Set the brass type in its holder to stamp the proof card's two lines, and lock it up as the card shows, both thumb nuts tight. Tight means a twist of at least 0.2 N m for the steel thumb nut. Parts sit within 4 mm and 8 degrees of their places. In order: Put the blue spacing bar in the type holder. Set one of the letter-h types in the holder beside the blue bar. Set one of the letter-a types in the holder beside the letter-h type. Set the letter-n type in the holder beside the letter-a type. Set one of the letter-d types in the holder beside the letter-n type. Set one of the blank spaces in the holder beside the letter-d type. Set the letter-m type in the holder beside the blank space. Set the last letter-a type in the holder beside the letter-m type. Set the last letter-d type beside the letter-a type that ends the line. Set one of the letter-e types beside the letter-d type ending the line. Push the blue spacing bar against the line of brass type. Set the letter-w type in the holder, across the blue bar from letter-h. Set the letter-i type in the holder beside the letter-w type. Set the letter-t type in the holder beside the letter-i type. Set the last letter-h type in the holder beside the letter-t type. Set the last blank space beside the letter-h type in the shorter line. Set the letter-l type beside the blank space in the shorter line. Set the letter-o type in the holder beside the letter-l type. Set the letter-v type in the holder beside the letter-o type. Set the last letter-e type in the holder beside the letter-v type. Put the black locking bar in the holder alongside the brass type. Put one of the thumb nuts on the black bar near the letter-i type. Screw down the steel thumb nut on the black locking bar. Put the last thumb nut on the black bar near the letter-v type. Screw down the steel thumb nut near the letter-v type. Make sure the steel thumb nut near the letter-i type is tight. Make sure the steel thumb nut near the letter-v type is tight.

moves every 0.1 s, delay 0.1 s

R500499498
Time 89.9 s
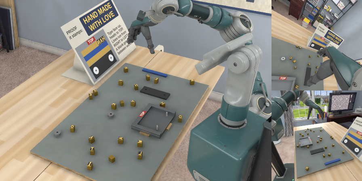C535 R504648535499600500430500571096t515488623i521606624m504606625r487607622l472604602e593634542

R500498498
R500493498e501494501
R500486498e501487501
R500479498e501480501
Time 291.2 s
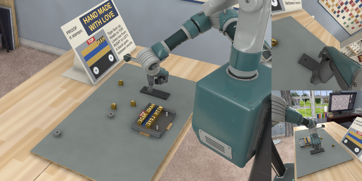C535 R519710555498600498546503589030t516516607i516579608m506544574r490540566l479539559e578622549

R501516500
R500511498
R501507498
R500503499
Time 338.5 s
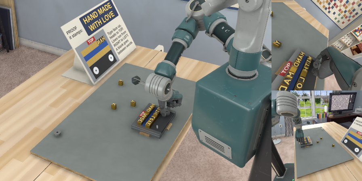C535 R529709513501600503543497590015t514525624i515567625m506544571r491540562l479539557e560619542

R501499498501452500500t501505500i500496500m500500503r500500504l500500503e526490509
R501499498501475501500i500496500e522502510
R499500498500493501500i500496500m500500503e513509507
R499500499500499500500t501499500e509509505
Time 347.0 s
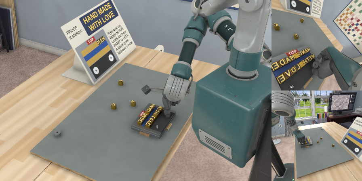C535 R530709513499600503492497600014t513526624i515568625m506543572r490540564l479539557e566617545

R499499499500497500500t501500500i500499500
R499500498500503500500t501506499i501495498r500500499
R500500498500524500500t501512497i501490497m500500497r500500497l500500498
R500500499500547500500t502516496i502486496l501500497e480518496
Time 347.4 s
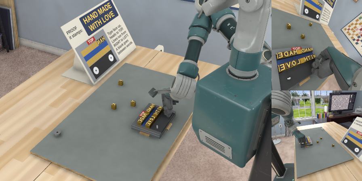C535 R530709512498600503480497598012t514527624i515565625m506543574r490540566l479539559e568615545

R499500499500560500500t502514496m500500497r500500497
R499499499500562500500t502514496m500500497r500500497l501501497
R500499499499562500500m500500497e495509499
R500500499499558500500t502510497i502490497m500500498l500500499e498500499
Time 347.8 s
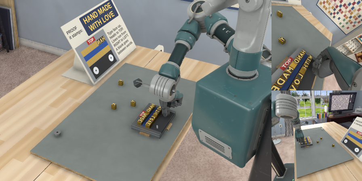C535 R529709512501600503551497586009t514529624i515564625m507544571r490540562l479539556e561624544

R499499499500539500500t500504499i500497499m500500501r500500501l500499501
R500499499500513500500t500499500i500501500m500500502
R500499499500479500500i500501500
R500499499501453500500t500498500i500502500
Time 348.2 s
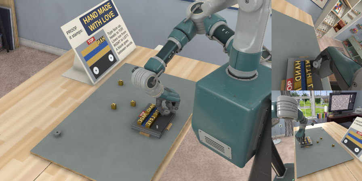C535 R529709512502600501588498547011t513528624i515565625m507543570r490540562l479539556e560624543

R500499498501440500500t500498500i500502500e498482496
R501499498501442500500
R501499498500462500500t500499500i500501500
R500500498500485500500i499501500m500500501r500500501l500500501
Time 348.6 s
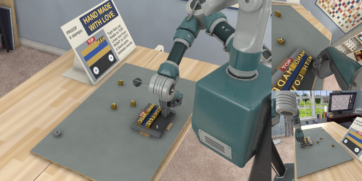C535 R529709512501600503543497590014t514526624i516567625m507544571r490540562l479539556e560618542

Rt501499500i500501500m500500502r500500502l500500502
Ri500501500
Ri500501500m500500502r500500502l501500502
hold
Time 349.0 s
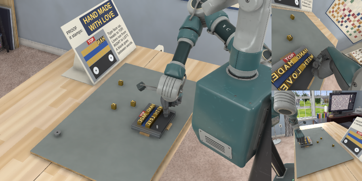C535 R529709512500600503522497598016t514525624i515568625m507543572r490540564l478539558e561617542

R501499499500487500500m499500502r500500502
R501500500500465500500l500500501
R502500499501460500500t501504501i500495500e528497512
R502499498501475500500
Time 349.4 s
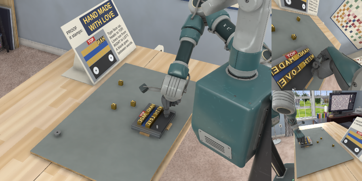C535 R529709513499600503501497600016t515525624i515569625m506543574r490540566l479539559e563615543

Rt500504500i500495500
Rt500501500i500494500
R499500499500513501500t500505499i500496499r500501499
R499500499500536501500t501509498i501492498m500500497r500501498l500501498
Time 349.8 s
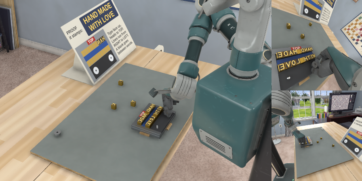C535 R530708512499600503479497598012t515527625i515565626m506543574r490540566l479539560e568615545

R499500499500555500500t502514496i502489496r500500497l501500497
R499500499499561499500i501491497r500500497l501500497e485522497
R500500499499562500500t504514497i501489497m500500497r500500497l501501497e489508496
R500499499500562500500t504513497m500500497r500500497l501501497e495502498
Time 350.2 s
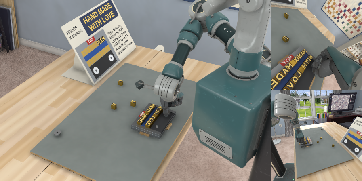C535 R530709512500600503541497591009t513529624i516563625m506543572r490540563l479539557e562623544

R499499499500550500500t502507499i501495499m500500499r500500499l500500499
R499499499500527499500t499500500i501500500m500500502r500500502l500499501
R500499499500496500500t500498500i501500500m500500502r500500502
R500499499500465500500i500501500l500500502
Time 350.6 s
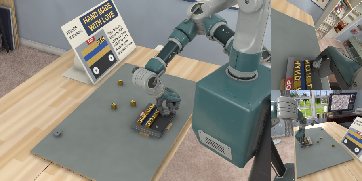C535 R530709512502600501588498548010t513529624i515564626m506544570r490540561l479540555e561625544

R500499499500446500500t501498499i500502499l500500501e498484497
R500500498501439500500t500498499i500502499
R501500498501438501500t499497500i500503500
R501500498501438500500t500498500m500500501r500500501
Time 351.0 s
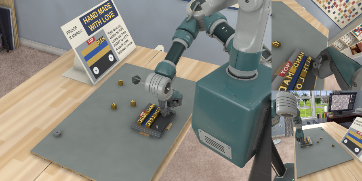C535 R529709513501600502544497590014t514526624i516566625m506544571r490540563l479539557e560620543

R501499498501452500500t502505500i499497500m500500503r500500503l500500503
R500499498500475500500t502506500i499495500e517495505
R500499499500492500500
R499500499t501500500i500499500
